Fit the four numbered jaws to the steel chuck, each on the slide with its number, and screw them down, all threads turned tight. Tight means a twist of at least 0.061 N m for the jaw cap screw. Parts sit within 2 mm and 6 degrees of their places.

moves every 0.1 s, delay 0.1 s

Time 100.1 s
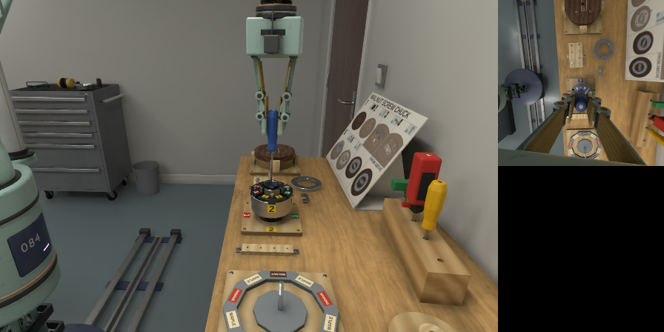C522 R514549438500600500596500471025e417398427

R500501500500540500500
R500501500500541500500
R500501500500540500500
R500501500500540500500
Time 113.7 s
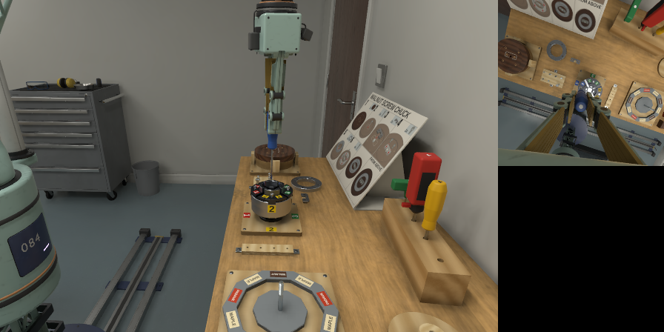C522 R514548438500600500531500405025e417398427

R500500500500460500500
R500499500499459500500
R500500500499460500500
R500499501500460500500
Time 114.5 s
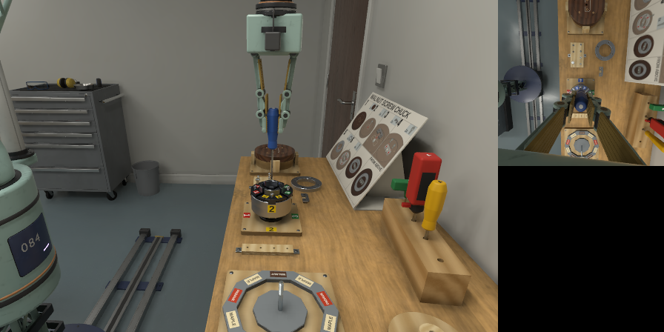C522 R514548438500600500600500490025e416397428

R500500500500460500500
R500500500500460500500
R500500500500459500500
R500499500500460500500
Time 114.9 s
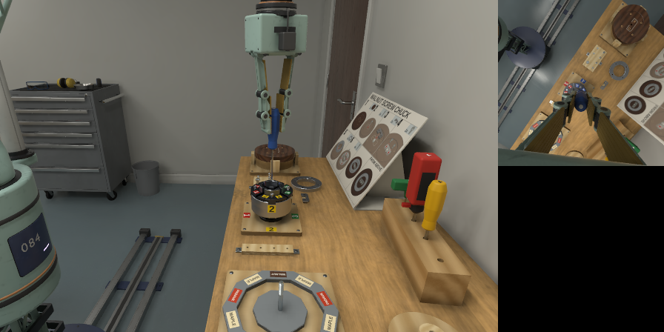C522 R514548438500600500583500556025e416397427

R500501500500460500500
R500502500500462500500
R500504500500476500500
R499504500
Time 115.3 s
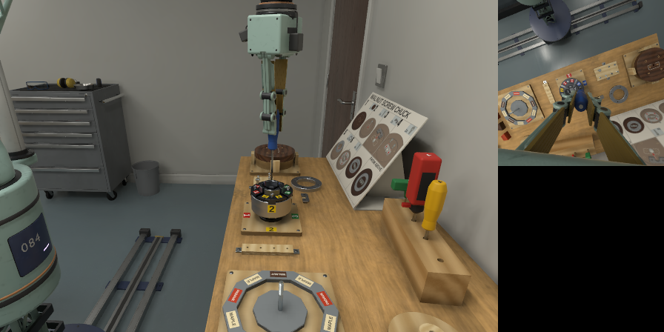C522 R514549438500600500545500589025e417398428

R500503500
R500501500500500500500
R500500500
hold
R500500500500503500500
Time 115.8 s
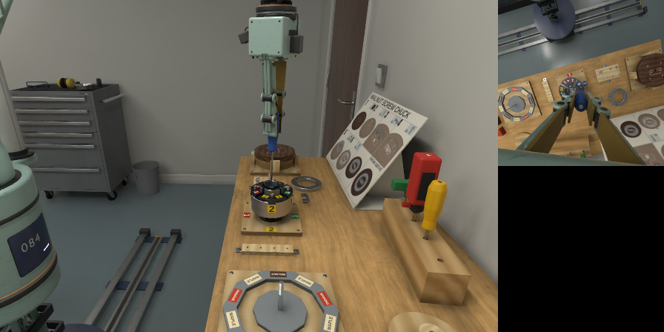C522 R514549438500600500544500590025e417398428

R500500500500517500500
R500501500500532500500
R500501500500539500500
R500501500500540500500
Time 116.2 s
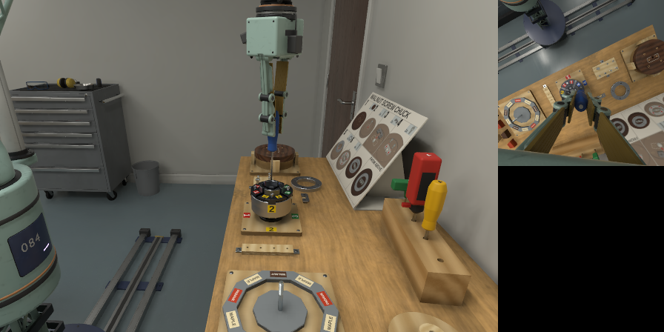C522 R514549438500600500565500576025e417398428

R500501500500541500500
R500501500500541500500
R500501500500540500500
R501501500500540500500
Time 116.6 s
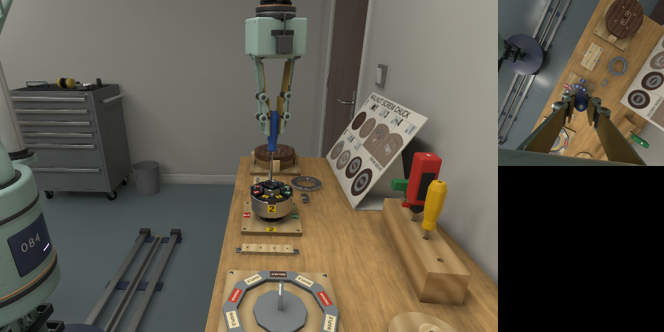C522 R514549438500600500599500517025e417398428

R500501500500541500500
R500501500500541500500
R500501499500540500500
R500501499500540500500
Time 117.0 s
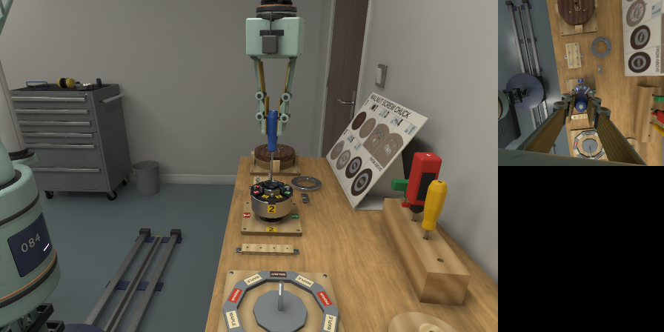C522 R514549438500600500590500456025e417398427

R500501500500541500500
R500501500500541500500
R500501500500540500500
R500501500500540500500
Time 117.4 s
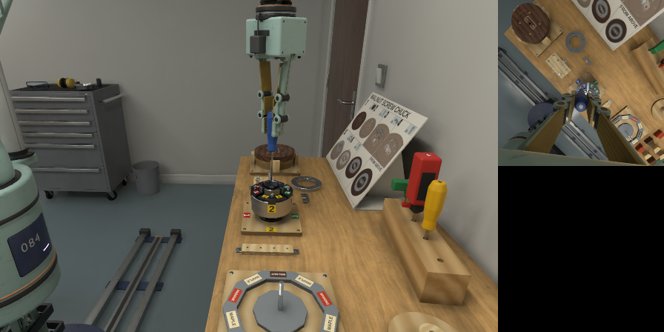C522 R514549438500600500548500412025e417398427

R500501500500541500500
R500501500500541500500
R500501500500540500500
R500501500500540500500
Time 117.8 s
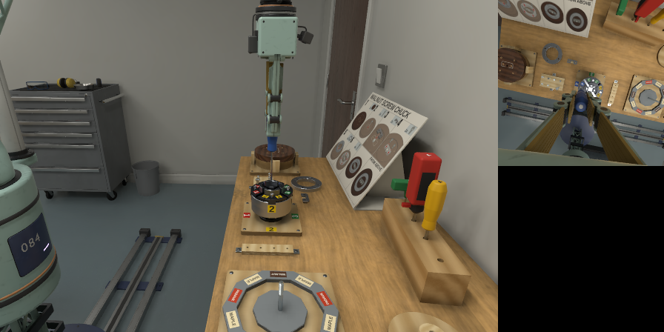C522 R514549438500600500496500400025e417398427

R500501500500541500500
R500501500500541500500
R500501500500540500500
R500501500500540500500
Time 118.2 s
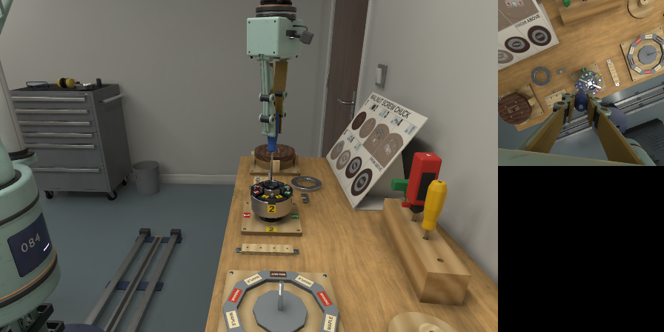C522 R514549438500600500433500426025e417398428

R500501500500540500500
R500501500500540500500
R500501500500541500500
R500501500500541500500
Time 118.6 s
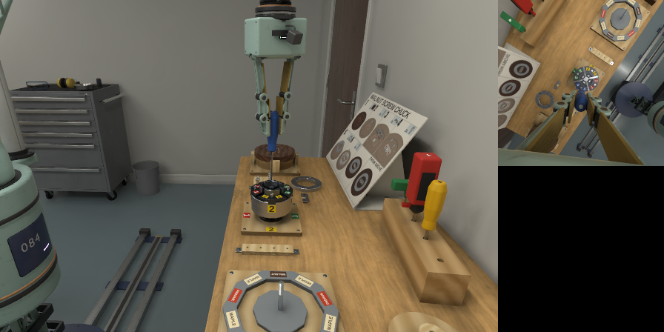C522 R514549438500600500405500470025e417398428

R500501500500541500500
R500501500500541500500
R501501500500540500500
R500501500500540500500
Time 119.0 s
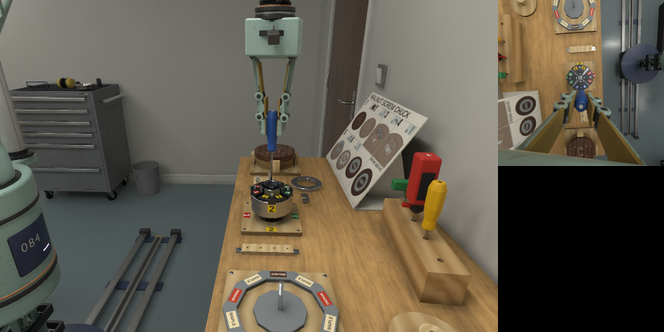C522 R514549438500600500408500539025e417398428

R500501500500540500500
R500501500500540500500
R501501500500535500500
R500501500500529500500
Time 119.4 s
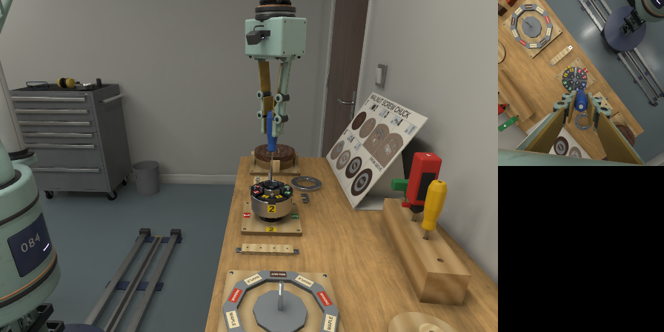C522 R514550438500600500446500584025e417398428

R500501500500521500500
R500501500500514500500
R500501500500507500500
hold
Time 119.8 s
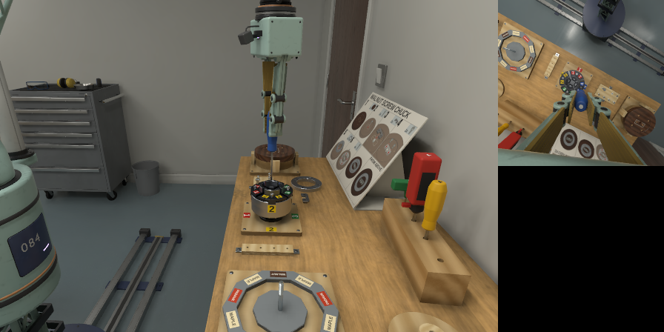C522 R514550438500600500472500596025e417398428

hold
hold
R501497500500482500500
R500494500500465500500
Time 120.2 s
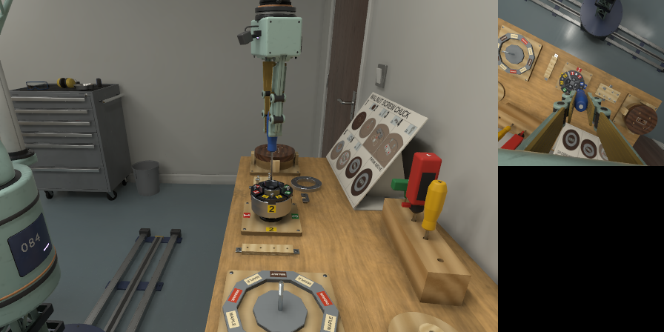C522 R514550438500600500473500596025e417398428

R500494500500460500500
R500498500500460500500
R500500500500460500500
R500500500500460500500
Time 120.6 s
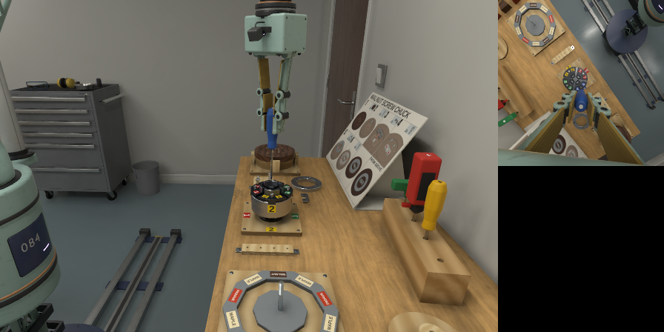C522 R514548438500600500426500567025e416397427

R500499500500460500500
R500500500500459500500
R500500500500460500500
R500500500500460500500
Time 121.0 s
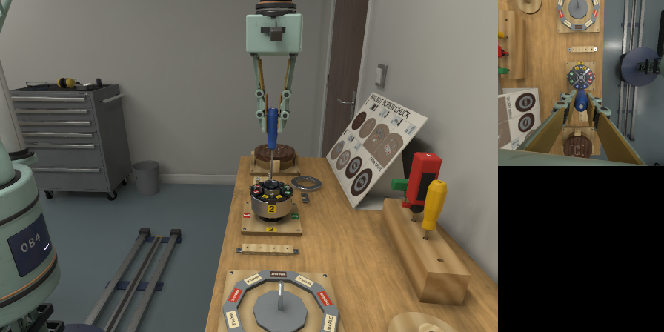C522 R514548438500600500400500504025e416397427

R500499500500460500500
R500500500499460500500
R500500499499459500500
R500500500500459500500
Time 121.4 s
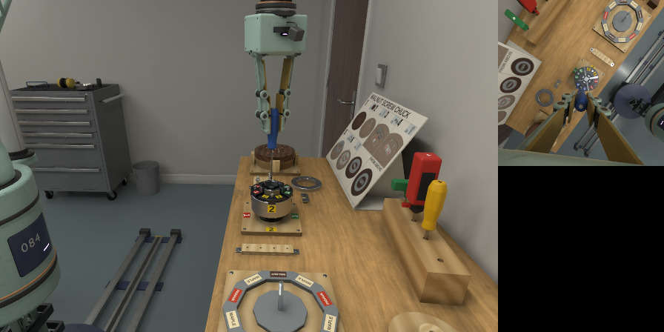C522 R514548438500600500416500446025e416397428

R500499500500460500500
R500499500500460500500
R500500500500460500500
R500500500500459500500
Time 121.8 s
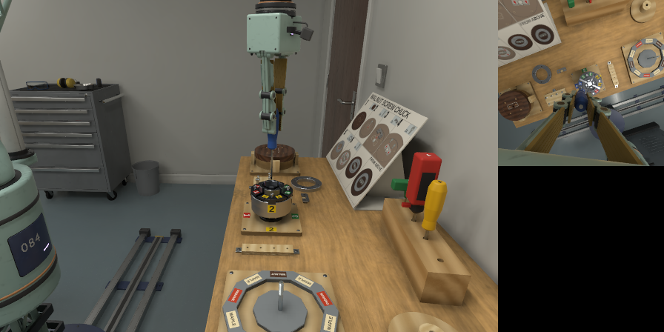C522 R514548438500600500456500410025e416397428

R500500500500460500500
R500500500500460500500
R501500500500460500500
R501500500500460500500
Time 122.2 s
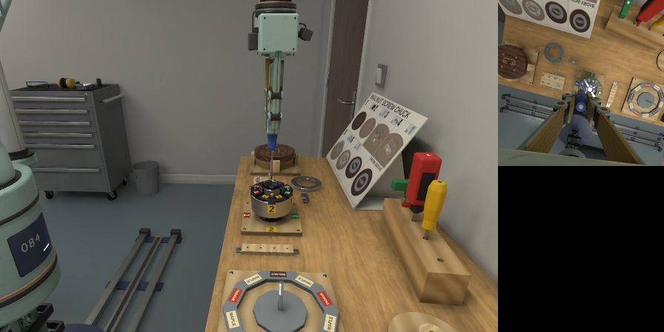C522 R514548438500600500516500401025e416397427

R500500500500459500500
R500500500500459500500
R500499500500460500500
R500500500499460500500
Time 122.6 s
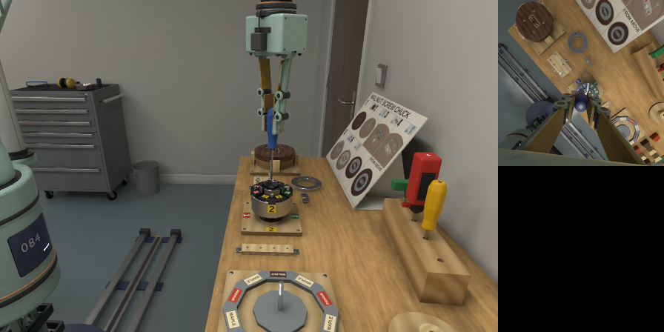C522 R514548438500600500576500435025e417398427

R500500500500460500500
R500500500500460500500
R500499500500459500500
R500500500500459500500
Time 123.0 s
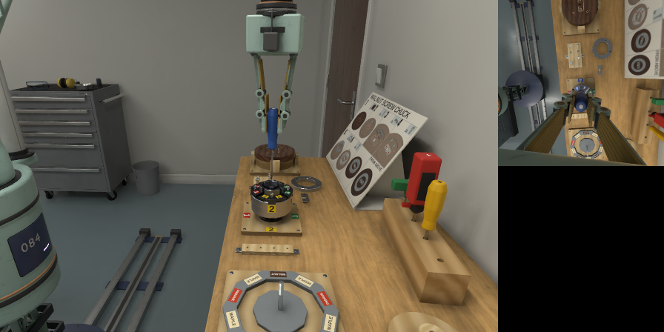C522 R514548438500600500600500490025e417398427

R500500500500460500500
R500500500500460500500
R500499500500460500500
R500500500500460500500
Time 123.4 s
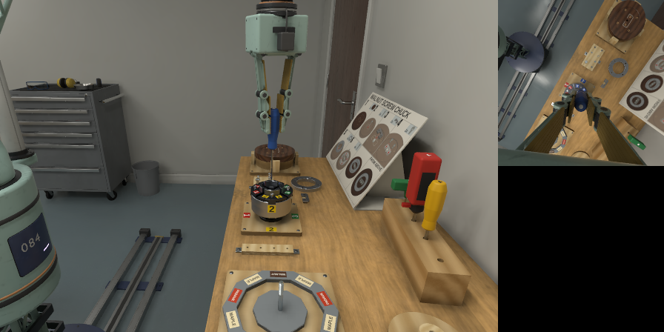C522 R514548438500600500590500543025e417398427

R500501500500460500500
R500502501500462500500
R500503501500476500500
R500504500
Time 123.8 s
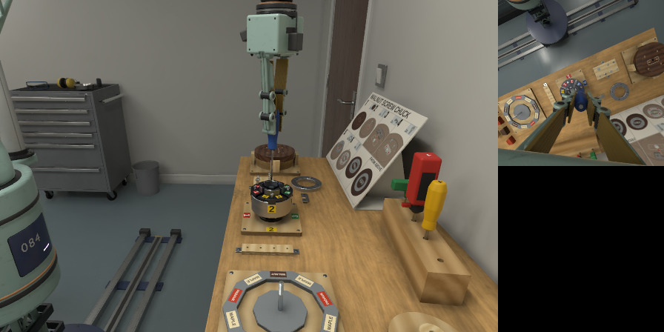C522 R514548438500600500550500586025e417398428

R500503499
hold
R500500500
R500500500500499500500
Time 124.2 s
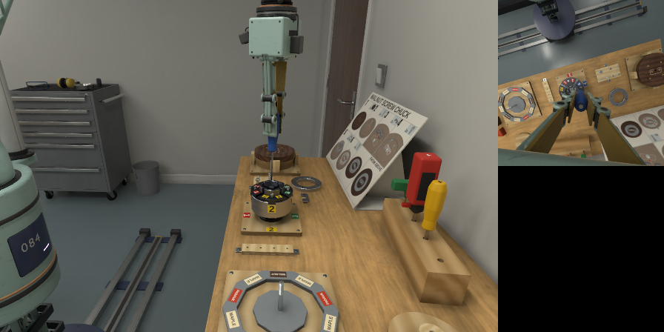C522 R514549438500600500544500590025e418398428

hold
hold
R500500500500518500500
R500501500500535500500
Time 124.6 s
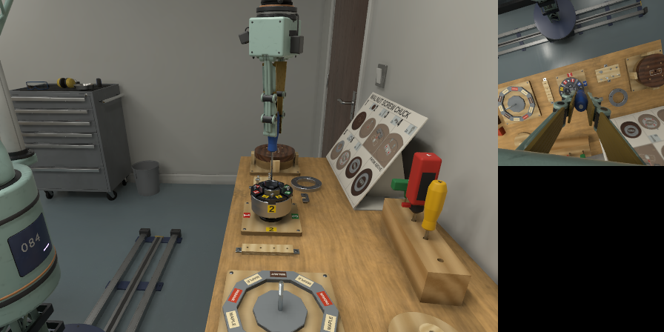C522 R514549438500600500543500590025e418398427

R500501500500540500500
R500501500500540500500
R500501500500540500500
R500501500500540500500
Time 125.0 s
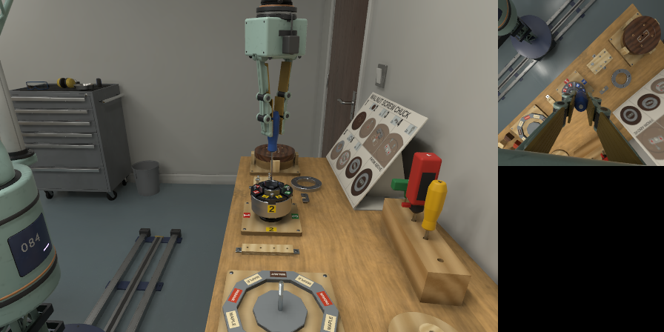C522 R514550438500600500585500553025e418398428

R500501500500540500500
R500501500500540500500
R500501500500541500500
R500501500500541500500
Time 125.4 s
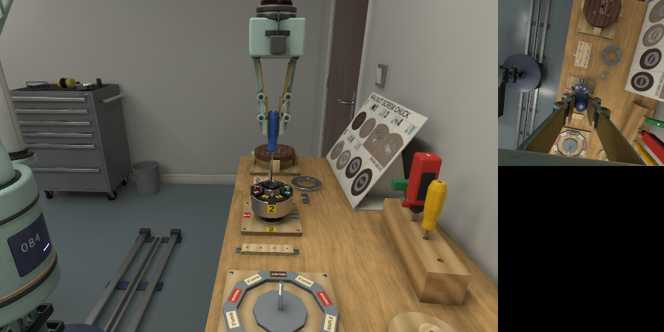C522 R514550438500600500599500486025e418398428

R500501500500540500500
R500501500500540500500
R500501500500541500500
R500501500500541500500
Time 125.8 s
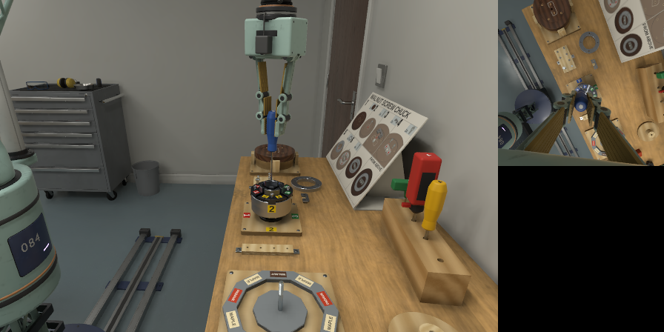C522 R514550438500600500573500431025e418398428

R500501500500540500500
R500501500500540500500
R500501500500541500500
R500501500500541500500
